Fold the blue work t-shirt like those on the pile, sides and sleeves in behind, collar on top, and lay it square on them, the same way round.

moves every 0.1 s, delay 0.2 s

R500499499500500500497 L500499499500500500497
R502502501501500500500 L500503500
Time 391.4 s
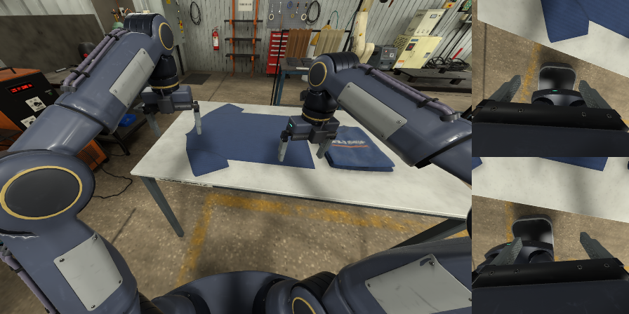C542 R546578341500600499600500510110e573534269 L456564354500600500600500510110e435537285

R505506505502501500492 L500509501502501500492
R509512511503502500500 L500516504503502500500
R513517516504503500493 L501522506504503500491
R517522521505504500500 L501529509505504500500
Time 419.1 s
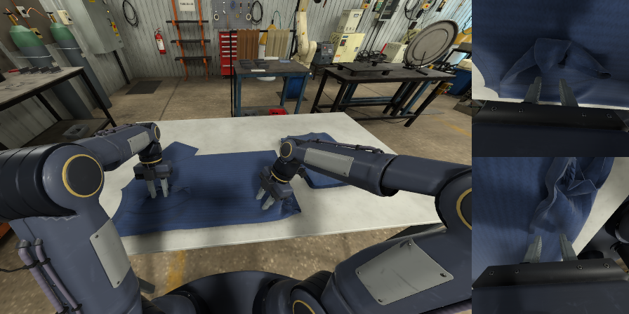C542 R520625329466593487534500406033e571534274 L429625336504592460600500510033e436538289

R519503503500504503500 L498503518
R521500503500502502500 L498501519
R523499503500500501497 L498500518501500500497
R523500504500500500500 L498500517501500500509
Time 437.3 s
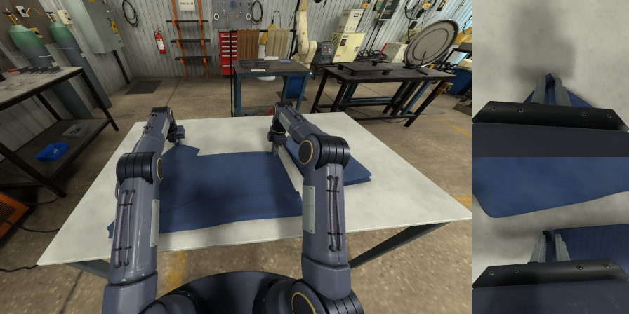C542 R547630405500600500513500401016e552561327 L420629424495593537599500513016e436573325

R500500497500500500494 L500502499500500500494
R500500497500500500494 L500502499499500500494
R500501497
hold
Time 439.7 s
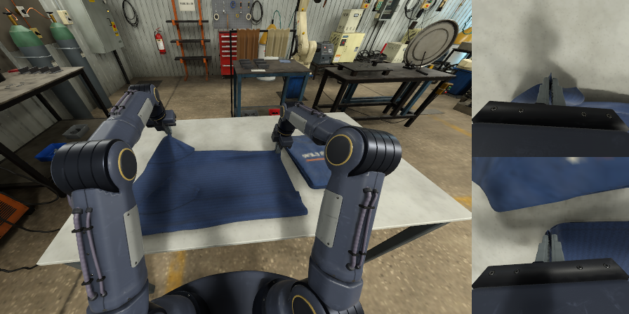C542 R548620397498598520512520403004e558545309 L423596404494589545599500513004e438545299

R501496491506500501500 L504487471502500501500
R501496491506500501500 L503490470502500501500
R501496491506500501500 L504491468502500500500
R501497491506500500500 L503492469502500500500
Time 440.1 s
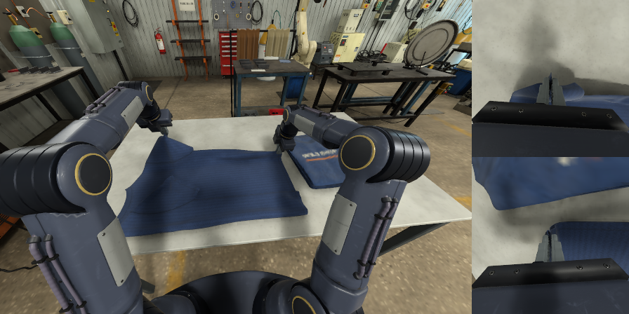C542 R549619394496596527512527405004e559542304 L424591393494588548599500513004e438539289

R501498491506500500500 L504493469502500500500
R501498490506500501500 L504495469502500500500
R501498490506500501500 L504496468502500500500
R501498490506500501500 L504498468502500501500
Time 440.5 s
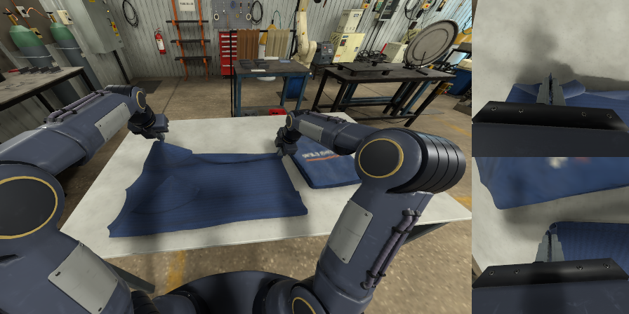C542 R549618391496594535512535407004e562539297 L426588380494586551599500513004e434533274

R501499490506500501500 L503502469502500501500
R502500490506500501500 L504507469502500500500
R502501491505500501500 L504511471502500500500
R501502491505500501500 L504514472
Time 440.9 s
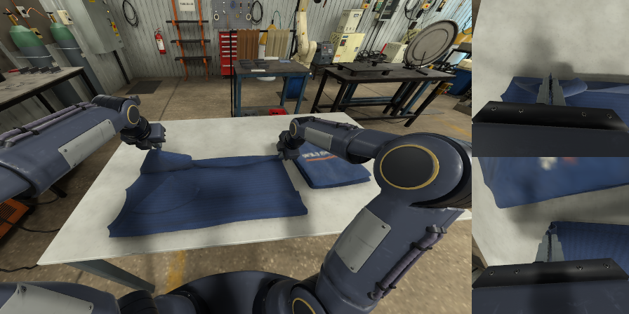C542 R550618386494590544511544411004e565536289 L427589366493584554599500513004e424532256

R501503491505500500500 L503516474501500500500
R501503491505500500500 L503518473502500500500
R500503491505500501500 L504519474502500500500
R501503491506500501500 L504520475502500500500
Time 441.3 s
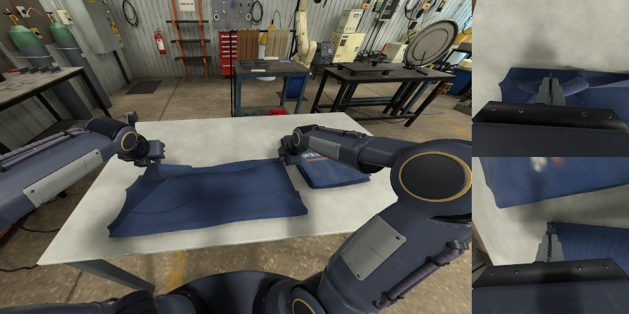C542 R550619383494587550511550414004e566535285 L428595356493582556599500513004e417534248

R502503491506500501500 L503520477502500501500
R502504491505500501500 L502521477502500501500
R501504492505500501500 L503522478502500500500
R500505493505500500500 L503523479502500500500
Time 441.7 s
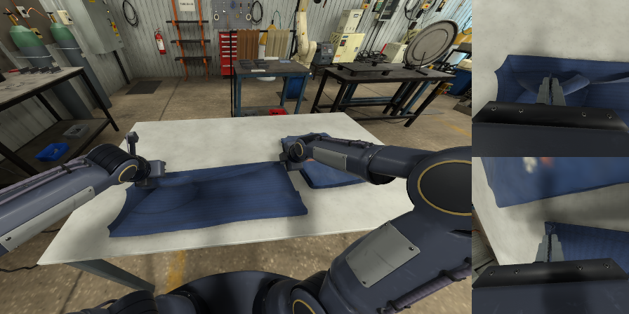C542 R551621380493582556510557418004e568534280 L430603346492580559599500513004e409538241

R501505493505500500500 L502524480502500500500e490508490
R501505493505500501500 L503525481502500500500
R501504494505500501500 L503522484502500500500
R501504495504500501500 L502520487
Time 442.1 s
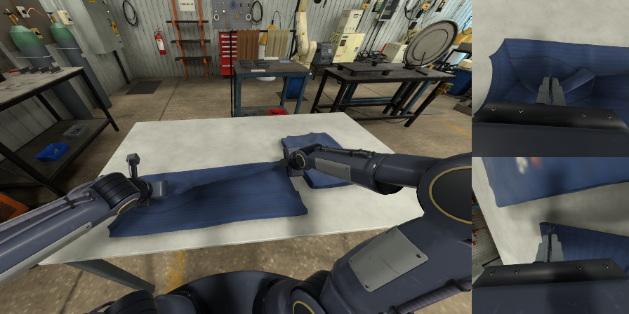C542 R551623377493578562510563423004e569534278 L431614338492578562599500513004e404542235

R501503496 L502515491501500500500
R500502497502500500500 L501511494
R500501498 L500506496
hold
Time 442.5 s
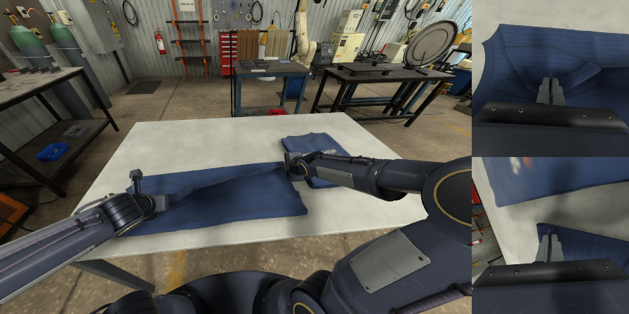C542 R551625376492575566509566425004e569534276 L432622333492577563599500513004e404542233

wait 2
L501499499
hold
R501499500
hold
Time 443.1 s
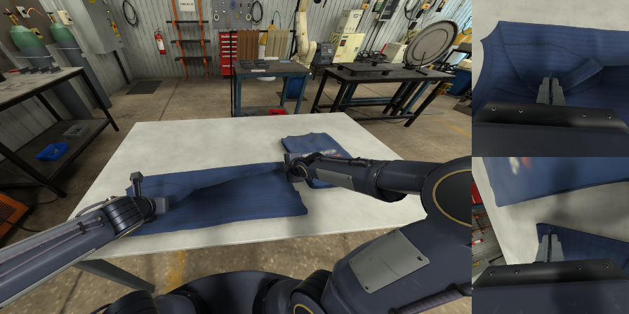C542 R551625375492574566510567426004e569533276 L432623332492577563599500513004e405542233

L500500499501500500500
hold
hold
hold
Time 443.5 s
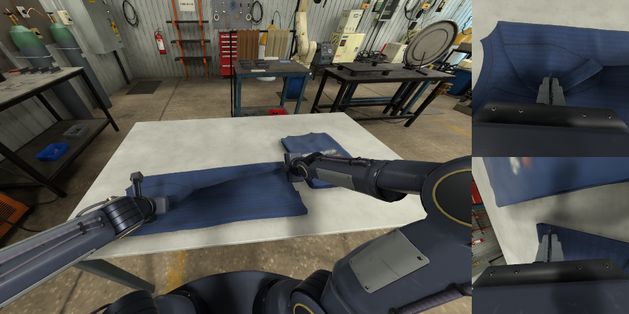C542 R551625376492574566510567426004e569533276 L432623332492577564599500513004e405542233

R501500499495500500515 L500500499498500500510
R501501498490500499514 L500502500496500500516
R501502498487500498500 L500503500494500500500
R500501498485500498500 L499503499493500499500
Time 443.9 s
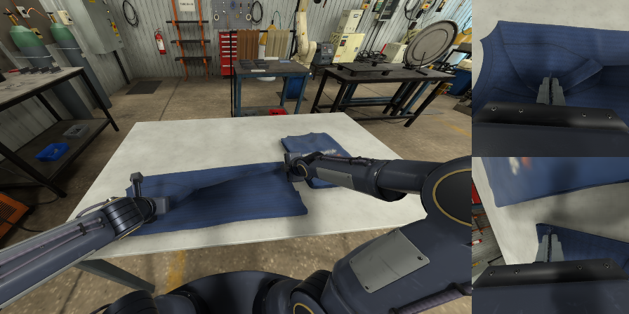C542 R552626375492578562510563423004e569534277 L432623332492578562599500513007e405541234

R500501497484500498500 L499503498492500499500
R500501495484500498500 L500502496492500499500
R501502492484500498500 L501502492491500499500
R501502490484500498500 L502501489491500499500
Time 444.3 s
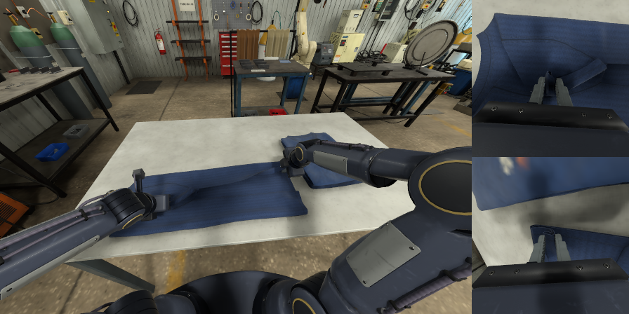C542 R552626375494588546511547412018e568534281 L432624332493583555599500513020e407540237

R501502488484500498500 L502501486491500499500
R501502486484500497500 L502501484491500498500
R502501484485500497500 L502501482490500498500
R502501483486500498500 L502501480490500499500
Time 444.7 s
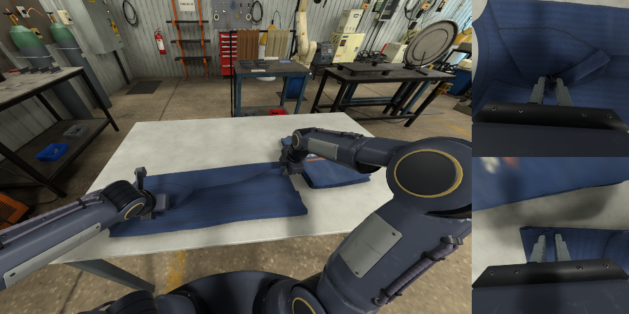C542 R552627371497597524512524404018e566536287 L432625328494590543599500513020e407540238

R503501483489500499500 L502500481491500499500
R502500483492500499500 L502500481491500499500
R502500483495500499500 L502500481491500499500
R502499483 L502500481490500499500
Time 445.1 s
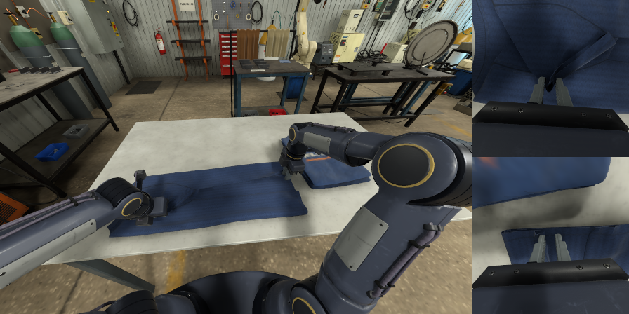C542 R553628364499600504513504401018e564537291 L433626320496595530599500513020e405541236

R502496484500500500500 L502498482490500499500e496502501
R501492487 L502494485491500499500e497502501
R501485490 L501487488491500498500e500500502
R501479492 L501482491490500498500e503497504
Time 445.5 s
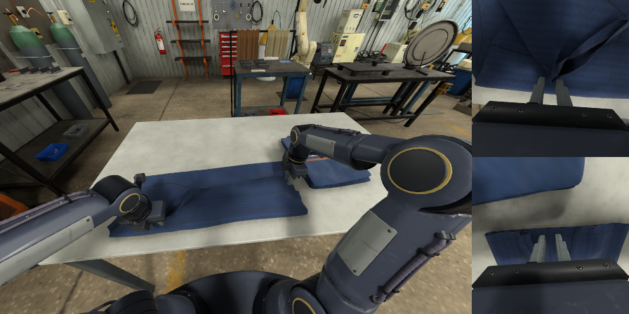C542 R553627357500600500513500401018e566535286 L434625312498599515599500513020e404542236

R501478494 L501482495492500499500
R501481496 L500485497493500500500
R500488498 L500490499
hold
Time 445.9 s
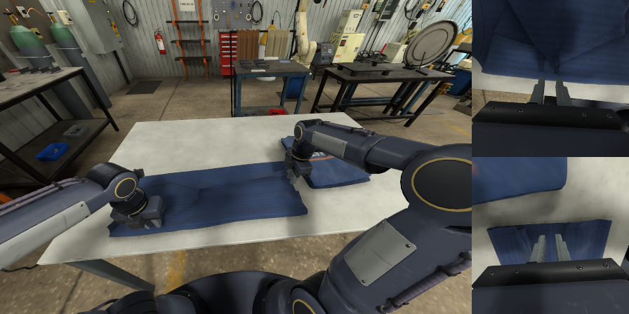C542 R554619354500600500513500401018e568534281 L434618309500600503599500513020e405541238

hold
hold
R501499497500498500500 L503499501
R501499495500495500503 L506497504501500500503
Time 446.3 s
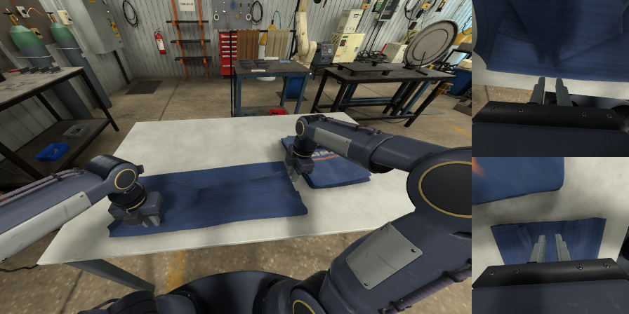C542 R554617354500600500513500401018e568534280 L434617309500600500599500513020e406540238

R502499492501491499500 L510494507
R502498490501487499505 L513493510502500500500
R503497489501485499500 L516492513502500500500
R503498488500483498500 L518491515503500500503
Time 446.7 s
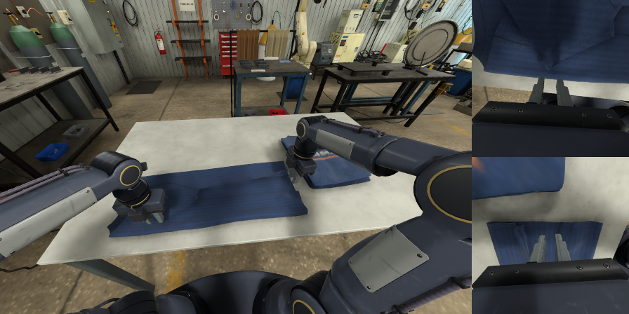C542 R554617351501600501525501403023e569534277 L438615312500600502599500513023e408538241

R503498488501483498500 L520491516503500500500
R503498488501483498504 L521492515503500500500
R503498488501482498500 L522493516503500500500
R502499489501482498500 L522494517503500500503
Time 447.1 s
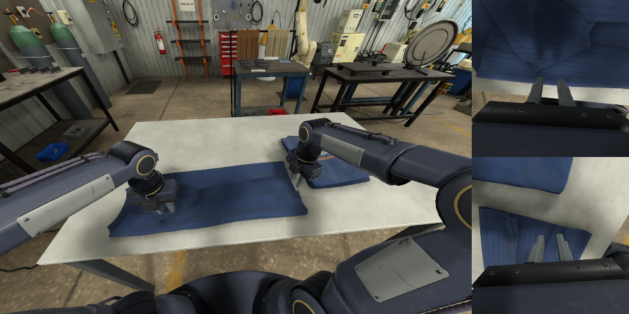C542 R556616346503600503549501413027e572534272 L446612319499600505599500513026e415535247

R502499489501483499500 L522495518503500500500
R501499490500483499505 L524496518503500500503
R501499490501483498500 L528498520503499501500
R501499489501484499500 L531499524504500501500
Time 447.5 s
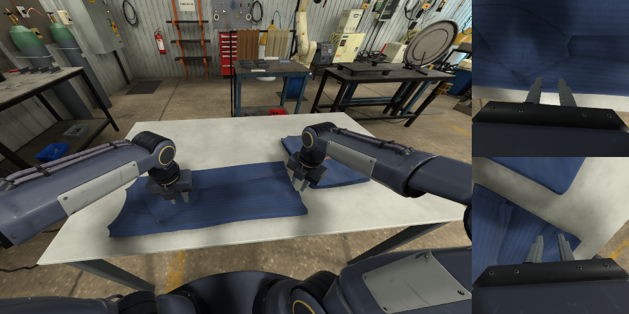C542 R556616342504600505567501426032e573534268 L455610326499600509599500513032e421533252

R501500488501485499500 L533500526504500500500
R501500489502485499504 L535500528504500500504e536497522
R500501489502486499500 L536500529504500500500
R501501490501486500500 L537499529504500500500
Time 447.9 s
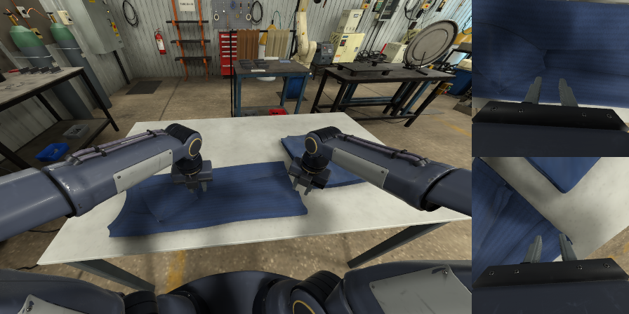C542 R557616338505600507583500444036e575534263 L468610337498599514599500513036e433530260

R500501491501487500500 L536500528503500500500
R500500491502487499504 L536500528503500500504
R500501491502487499500 L536500527504500500500
R500501492501487499500 L536500526504500500500
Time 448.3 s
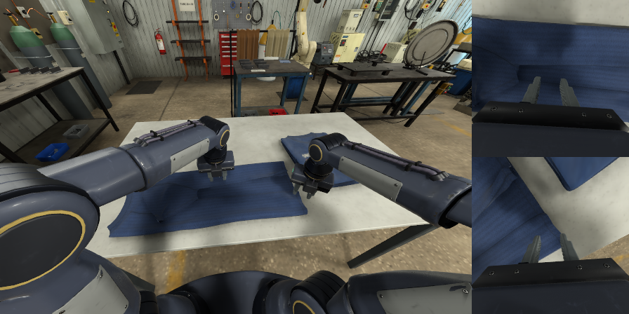C542 R557617334503599511593501462040e577535257 L484610349497598518599501513040e449531270

R499501492501487499500 L537501525504500500500
R499501493501487499504 L538501525504500500504
R499502494502486500500 L539500524504500500500
R499502495502486500500 L539501523504500500500
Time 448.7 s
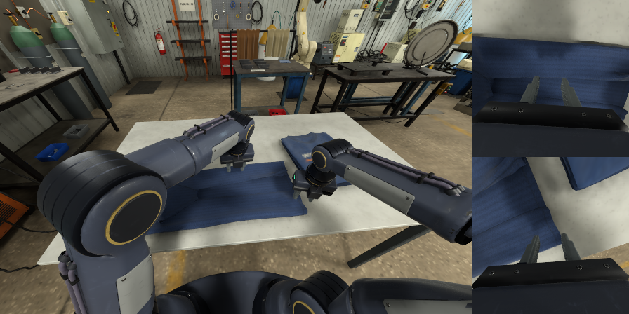C542 R557618331502599513598500481044e579536253 L500610361496597523599501514044e462536280

R499502496501488500500 L540502521504501500500
R498502497501491499500 L541503520504501500500
R498503498501494500500 L540506519503500500500
R498503497501495500500 L540510517503500500500
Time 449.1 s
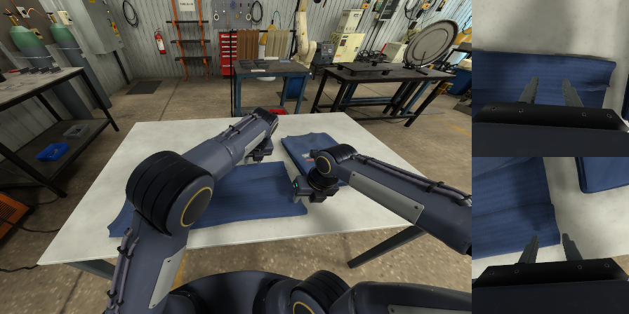C542 R557619330500599516600500501044e580537249 L519612372496596528599501513044e479546290

R498503498501495500500 L539513516503500499500
R497504498501495500500 L539515515503500499500
R497504498500496500500 L535515513503500500500
R497503498500496500500 L531513510
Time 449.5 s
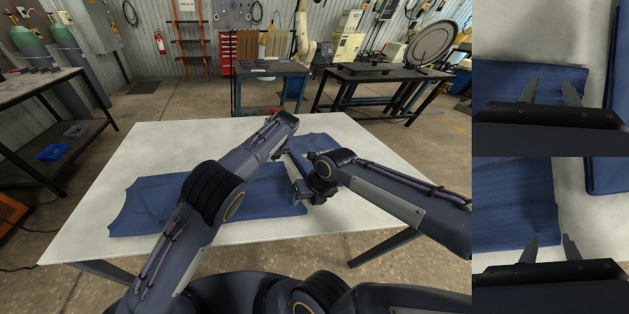C542 R556620329499599517600500508044e580537249 L534616378496595531599500513044e488556296

R498502499 L522509506502500500500
R499501499500498500500 L515507504
R499500499 L508503501
R499500499
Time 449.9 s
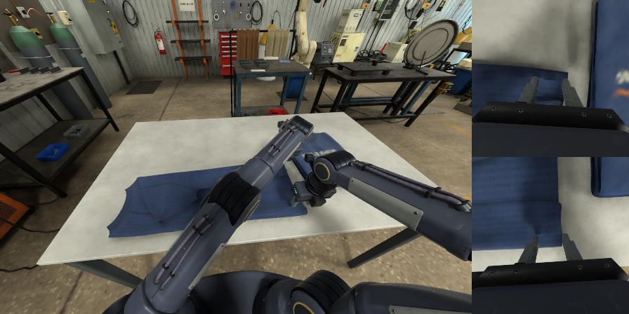C542 R555622329498599517599500513044e580537249 L547622382495594534599500514044e498574304

hold
hold
hold
R499499499
R498499499
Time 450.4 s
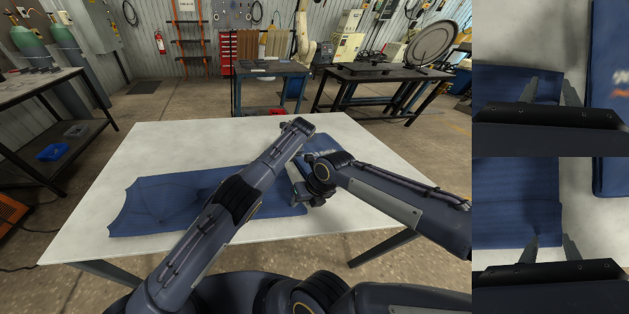C542 R555622329497599517599500514044e580537249 L548622382495594534599500513044e499576304

hold
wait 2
R498507499 L498505500
R497514499 L497512501
R497515499 L497513503
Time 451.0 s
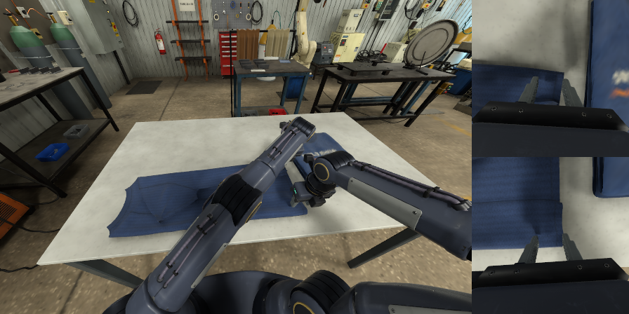C542 R555622329497599517599500514044e580537250 L548623382495594534599500513044e499575304

R497511500 L498511503
R497508500 L499508503
R498505501 L499506502
R499503500 L499503500
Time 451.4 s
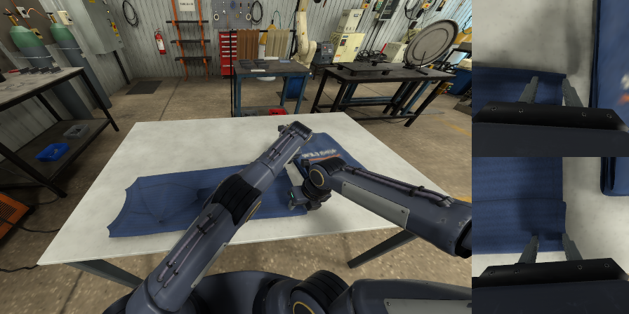C542 R554629329497599517599500513044e578536253 L547628384495594534599500513044e499576305

R499501499501500500494 L499502499500500500494
R498501499 L498502499
R497501499500500500490 L497502499500500500490
R496501499 L496501499
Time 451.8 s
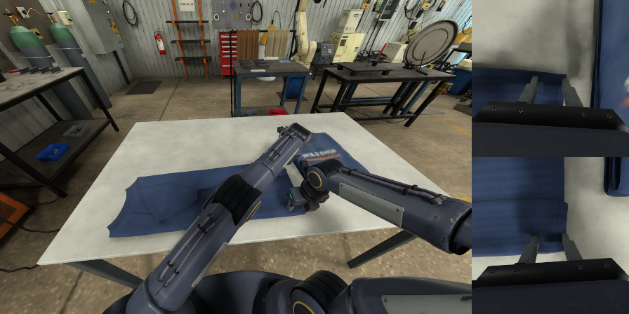C542 R554630329498598518599500513044e578536253 L547629385495594534599500513044e499576305

R495501499500500500490 L496501499500500500492
R496501499500500500492 L495502499
R496501498500500500490 L496502498500500500494
R496501498500500500490 L496502499
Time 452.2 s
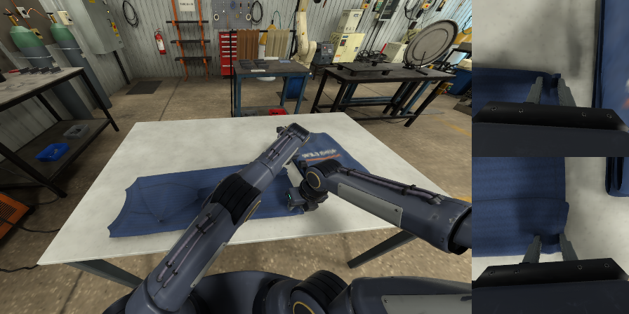C542 R553630329498598517599500513034e578536254 L546629385496594534599500513026e498575305

R496501498 L496502499500500501493
R496501499500500500490 L495502499
R496501499500500500490 L496502498500500500493
R496501499500500500490 L496502499499500500493
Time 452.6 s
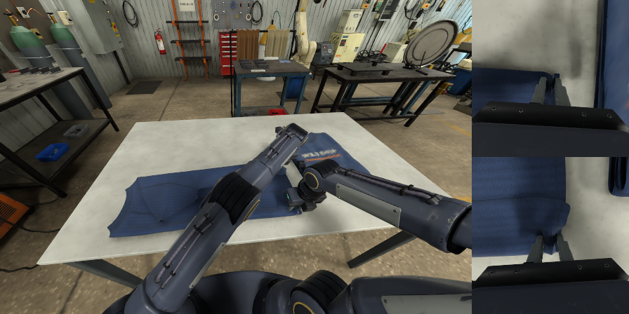C542 R551629329498598517599500513024e578536254 L545629384495594534599500513015e497573304

R497501498500500501490 L497502499499500500495
hold
R499501498500500500492
R499502499500500500492
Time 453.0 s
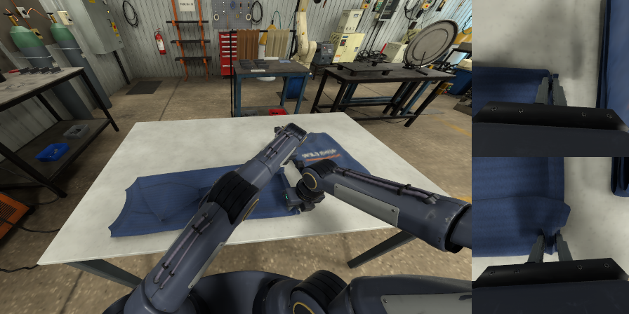C542 R550629329498598518599500513015e578536254 L544629384496594534599499513007e497572304

hold
hold
hold
hold
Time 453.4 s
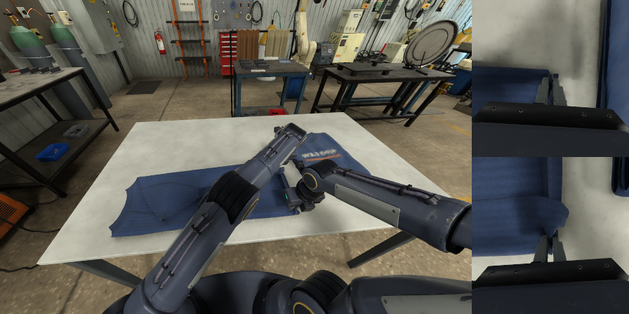C542 R550629329497598518599500513009e578536255 L544629384496594534599499513007e497572304

hold
R498498498 L497498499
R496493498500500499500 L495493498500500500500
R493486498 L493486498
R491480498500500499500 L491479498501500499500
R488476497500500498500 L488475497501500498500
R486474497501500498500 L486473497501500498500
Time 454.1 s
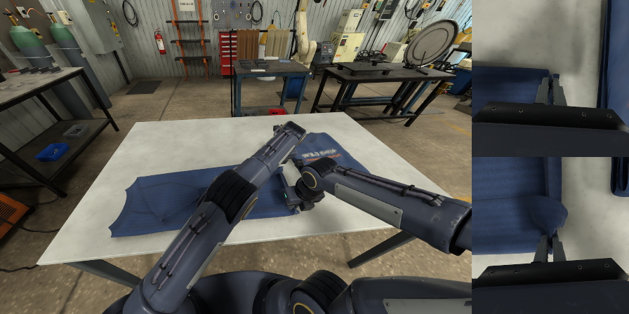C542 R548625329498598518599499513008e579536253 L542625384496594534599499513007e495568302

R484473497502500498500 L485473497501500498500
R484475497501500498500 L484474497501499498500
R483475497501500497500 L482474497501499498500
R482475497501500498500 L482475496501500498500
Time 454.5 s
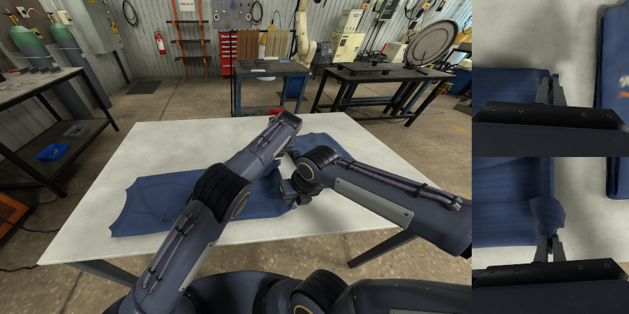C542 R543615328501598519599496513008e581537252 L536614383499594535599496513007e489559299

R481476497502500498500 L482475496501500497500
R481476496502500498500 L481475497
R480477496501500497500 L479476497501500498500e486486491
R480477496501500497500 L479477496501500497500e485485490
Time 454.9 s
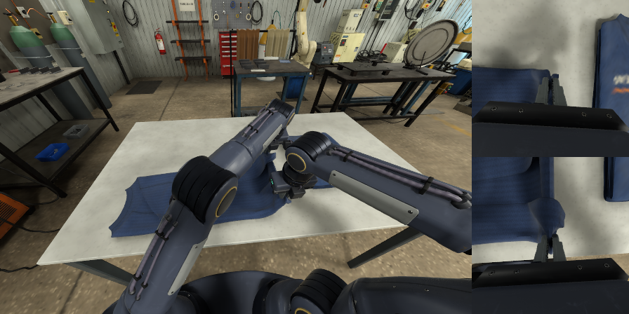C542 R536605327504598521599493513008e580537253 L530605382502593536599493513007e484553297

R479478496502499497500 L479477496501499497500
R478478496502499498500 L478478496501499497500
R477479497502500498500 L477479496501500497500
R477480496501500497500 L478479496501500497500
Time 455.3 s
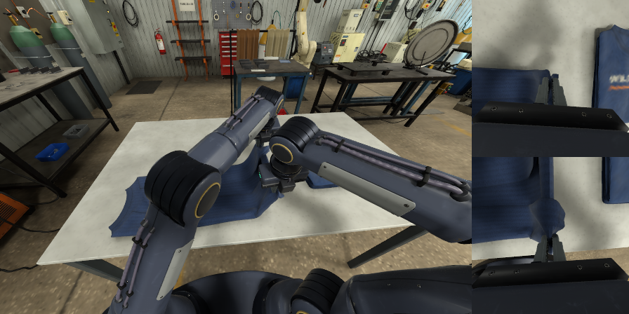C542 R528596326508597523598488513008e579536257 L522595381505593538598489513007e477547293

R479482496501500497500 L479481496501500498500
R482485497501500498500 L481485497501500498500
R486489497501500499500 L486489497
R489492498501500499500 L490492498500499499500
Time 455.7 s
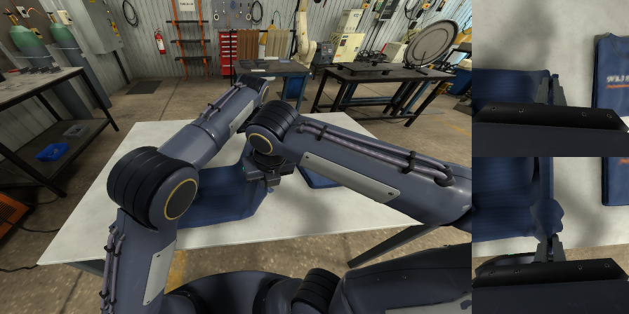C542 R518586325512596525598484513008e574534265 L512586380509592539598484513007e468541288

R495496498 L495495498
L498498499500500499500
R500499499
R499499499
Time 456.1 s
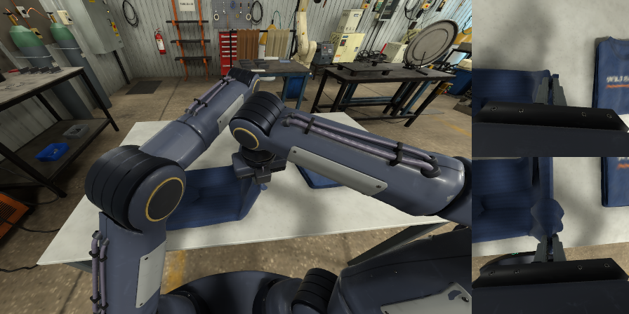C542 R515584324513596526598483513008e572533267 L508583379510591539598483514007e466540287

hold
hold
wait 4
B500506500
B499517500
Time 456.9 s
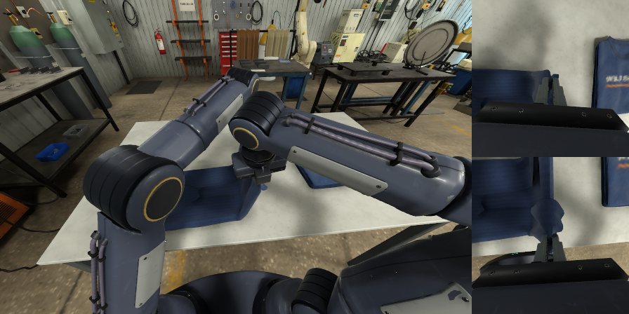C542 R514584324513596526598483513008e572533267 L508583379511591539598483513007e465540287

B499530499
B498541499
B498551500
B497558500
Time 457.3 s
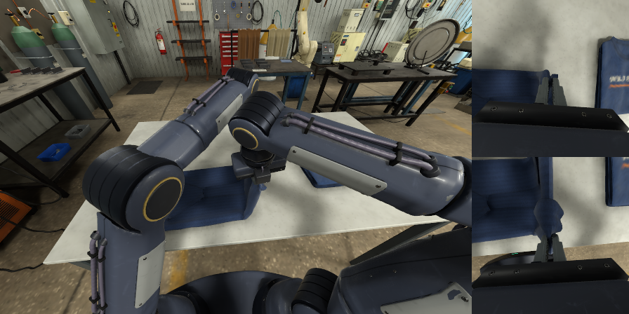C542 R514584324513596526598483513008e571533267 L508583379511591539598483513007e465540287

B497562499
B497565499
B497564499
B497563499
